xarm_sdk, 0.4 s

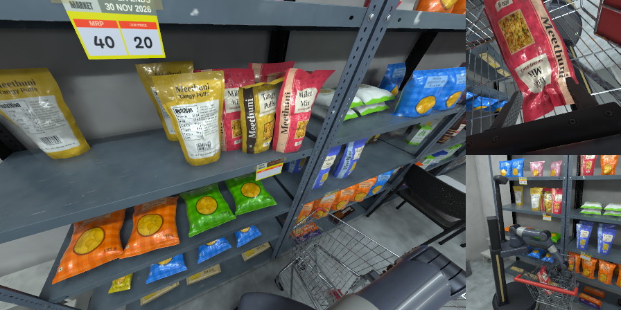R 298 -338 720, -46 58 -68, -79 -61 1, 75. Base. Head 13 38. Camera 25 172 1616, 77 18 -61, 23 -97 0
arm.set_servo_cartesian([298.0, -338.3, 719.7, 179.5, 47.4, -52.6])
arm.set_gripper_position(580)
base.move(0.0, 0.0, 0.0)
head.move(13.5, 37.6)

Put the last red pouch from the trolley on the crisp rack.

arm.set_servo_cartesian([324.9, -373.0, 738.8, 179.5, 47.5, -52.5])
head.move(13.3, 37.6)
